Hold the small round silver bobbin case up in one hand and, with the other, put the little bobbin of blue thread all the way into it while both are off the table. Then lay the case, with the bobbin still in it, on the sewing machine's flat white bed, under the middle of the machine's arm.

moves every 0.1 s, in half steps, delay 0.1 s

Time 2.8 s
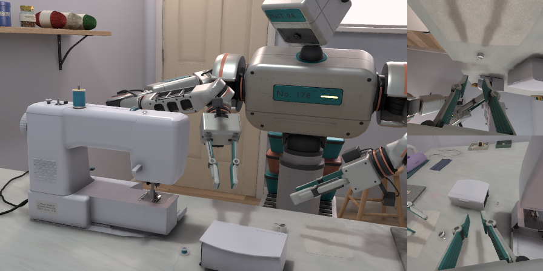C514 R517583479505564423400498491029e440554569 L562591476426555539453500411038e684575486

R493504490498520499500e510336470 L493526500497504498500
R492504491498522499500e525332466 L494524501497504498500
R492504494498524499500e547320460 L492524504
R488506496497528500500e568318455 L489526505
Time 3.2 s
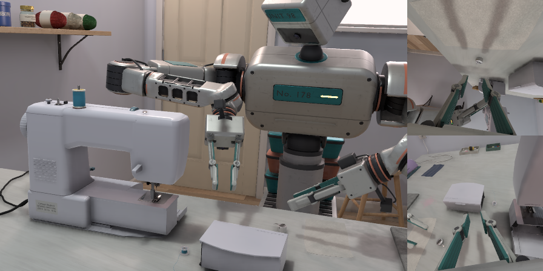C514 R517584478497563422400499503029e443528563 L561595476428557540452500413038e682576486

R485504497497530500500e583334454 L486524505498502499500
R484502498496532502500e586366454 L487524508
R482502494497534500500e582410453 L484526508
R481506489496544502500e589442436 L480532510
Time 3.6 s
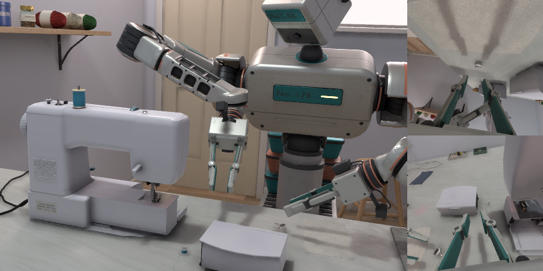C514 R515585477484561422402499520029e456505556 L559599477429557540451500413038e680577486

R481506481493552502500e592466426 L476534512
R484504481493550502500e587484430 L479530512
R490504483494540501500e567494445 L483526510
R494502488496524499500
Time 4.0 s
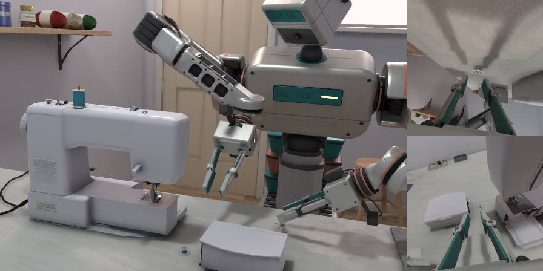C514 R512586474463558427411500545029e469501546 L555604478429557540451500413038e677580487

R498502496497512500500
hold
hold
hold
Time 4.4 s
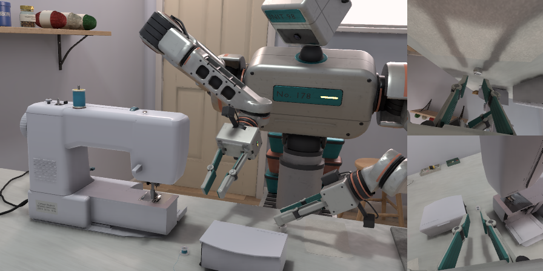C514 R511586473459557429413500549029e472501543 L555605479429557540451500413038e677580487

hold
L498504499
R500500500 L498508499
L496510499
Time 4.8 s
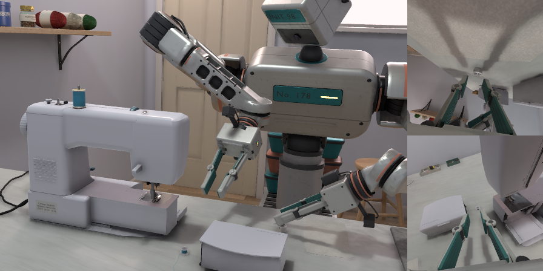C514 R511586473459557429413500549029e472501543 L554605479429557540451500413038e677581487

L497514498
L497514498
L498514499
L500514500
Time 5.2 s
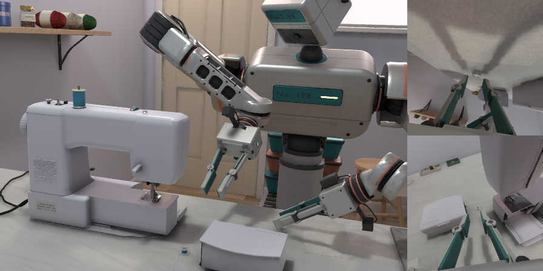C514 R511586473459557429413500549029e472501543 L554607479429557540451500413038e676581487

L500514500
L500514500
L500512500
L500510500
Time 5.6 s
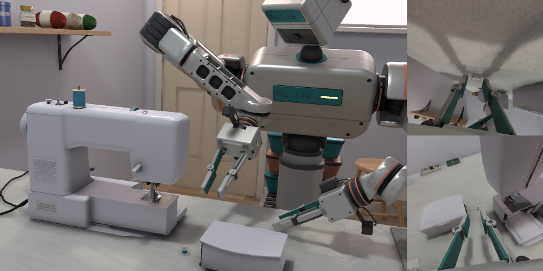C514 R511586473459557429413500549029e472501543 L554609479429557540451500413038e676582488

L500508500
L500508500
L500508500
L500500500
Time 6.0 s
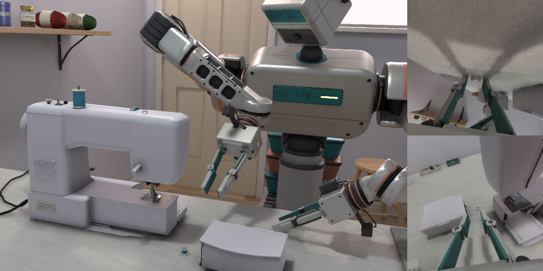C514 R511586474459557429413500549029e472501543 L554610479428557540451500413038e676583488

hold
hold
hold
hold
hold
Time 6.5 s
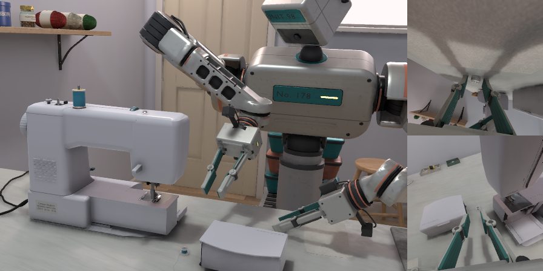C514 R511586473459557429413500549029e472501543 L554610479429557540451500413038e676583488

L503500500500500500462
L504498498
hold
hold
hold
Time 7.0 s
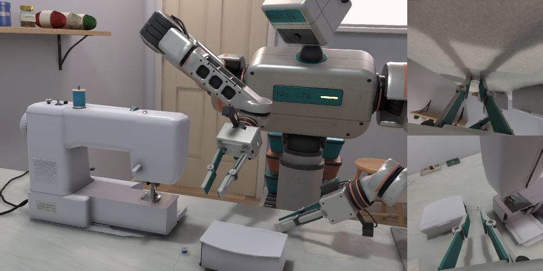C514 R511586473459557429413500549029e472501543 L554610478429557540451500413022e677583488

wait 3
R496502495 L500492500
R493504490 L504478498497502500500
R483506480 L509452494487506501500
R477510471 L517428490475510504500
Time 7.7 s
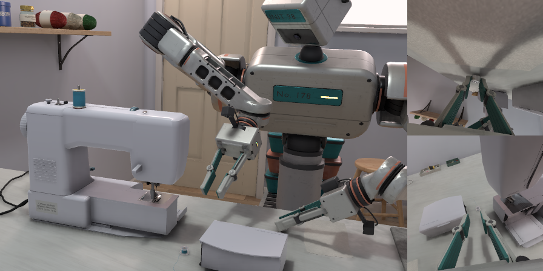C514 R510587472459557429413500549029e471502544 L555607478429558540450498413022e677581487

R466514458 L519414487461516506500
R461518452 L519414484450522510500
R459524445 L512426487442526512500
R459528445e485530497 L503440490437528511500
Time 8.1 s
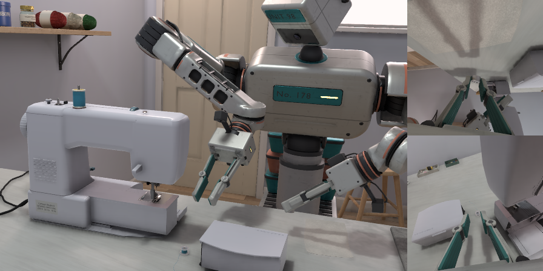C514 R505589465459557429413500550029e468506544 L558593476430564532442474423022e680572484

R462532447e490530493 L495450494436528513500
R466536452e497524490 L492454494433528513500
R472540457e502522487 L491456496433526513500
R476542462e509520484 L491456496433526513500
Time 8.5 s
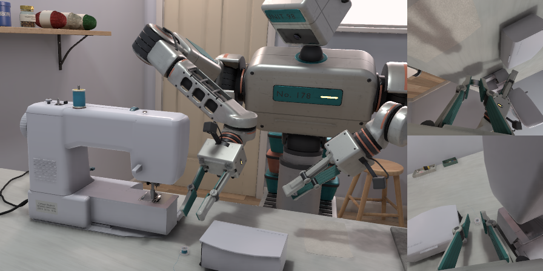C514 R499595456459557429413500550029e467510542 L557585475429568518434446448010e682565482

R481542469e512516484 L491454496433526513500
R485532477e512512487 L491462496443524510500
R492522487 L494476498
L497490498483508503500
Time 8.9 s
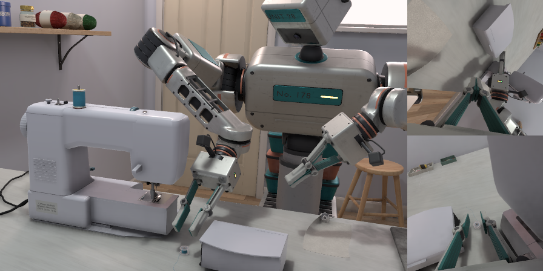C514 R497601452459557429413500550029e469513540 L555579474427568505433429477000e683560482

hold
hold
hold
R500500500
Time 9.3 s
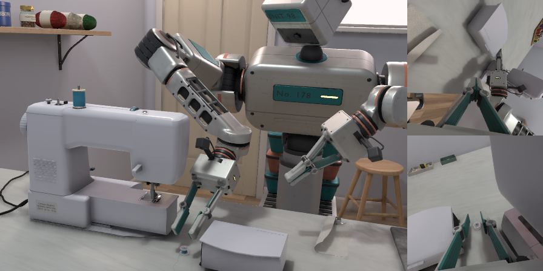C514 R496601452460557429413500549029e469513540 L555579474426567504433428480000e683560482

hold
R500500500500500500503 L500500500500500500534
R504494505 L502496501496500499500
R509486514 L505488504492502497500
R521470528 L512474511482504494500
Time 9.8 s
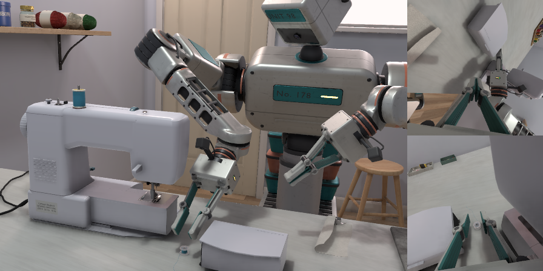C514 R497601452460557429413500549032e469512540 L555578474426568504433428480021e684559482

R532454544 L517458517472508491500
R544444555503494500500 L522442524459510488500
R552440558506486499500e495442534 L527430527451512486500
R557448554511472498500 L530424530446512483500
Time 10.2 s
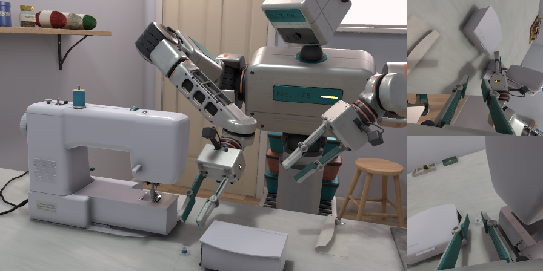C514 R502593459461557428412500548032e469505543 L558571477430571495429430495034e684550480

R563460546517456497500 L530422530445512484500
R565470540522444497500 L531420528444512481500
R567476537524436495500e438486571 L530420530444512481500
R570478537525432493500e436500570 L530418530444514481500
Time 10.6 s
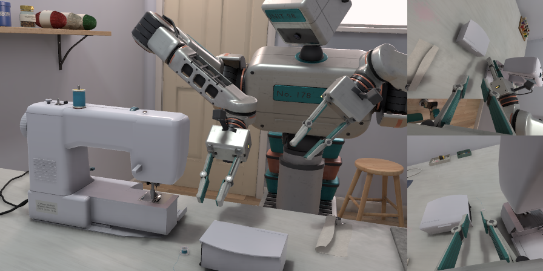C514 R512587467479565427403497526032e462500553 L563559481435573477424439521034e685533480

R570478537525430493500e438514564 L532418531443514483500
R573478536522430494500 L530418530445514484500
R578480532519428494500 L530420530445512484500
R586484528512428494500 L530418530446512483500
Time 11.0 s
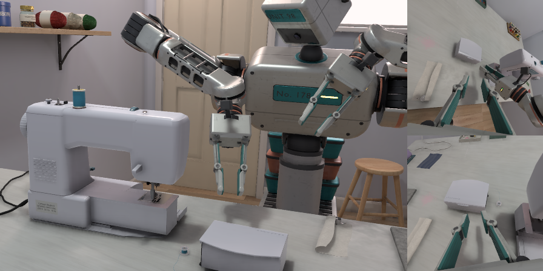C514 R523584473507575434401499488032e454501561 L568545486440568459421457544034e685516483

R597490524502426494500e488508509 L532420531444512481500
R603496521496426492500 L529422529447512484500
R607500519493426492500 L527428527452512484500
R609504521492426494500 L522442521461508489500
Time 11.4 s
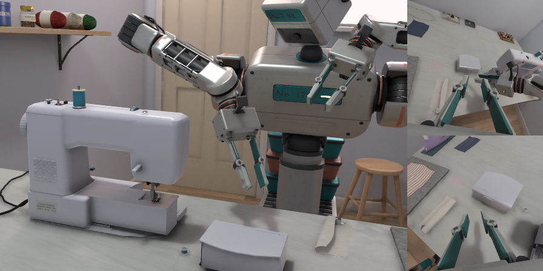C514 R538582477534576444414501449032e453503561 L573532491442559443422480559034e685501490

R610508519490426493500 L517458515472506491500
R611516522490426490500 L508474509482504494500
R611526525491428486500
R610540529490428483500
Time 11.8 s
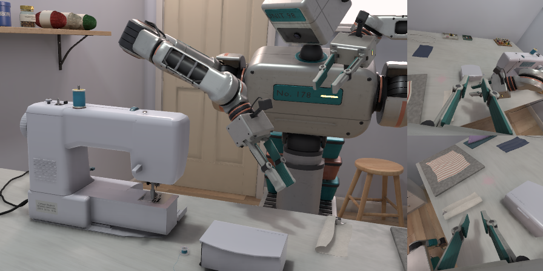C514 R556584481556572460441501419032e455511554 L576526494443552437424494564034e686495493

R612552533493428480500
R610558536494430478500 L500500500
R607560537494432478500
R595558533494442481500
